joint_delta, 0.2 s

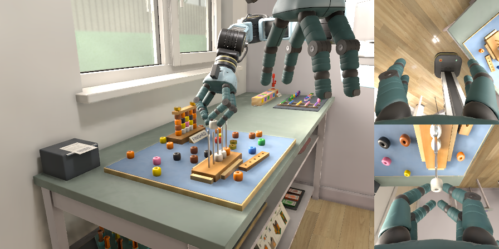R joints 96 66 -103 126 -105 49 111, 471 -139 164, 40 40 -83, -70 71 0, 17, tips 18 -16 130, 19 17 131, -19 9 128, -19 -9 128. L joints 113 48 -96 105 -72 97 -33, 446 185 289, 0 0 -100, 0 -100 0, 112, tips 19 66 131, 19 -66 131, -19 -66 131, -19 66 131. Torso joints 637. Base. Camera 684 526 337, -21 -94 -26, -97 23 -4

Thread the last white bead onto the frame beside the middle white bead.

R482494491494476486508485t500505498i500493497m500500499r500500499 B500500500
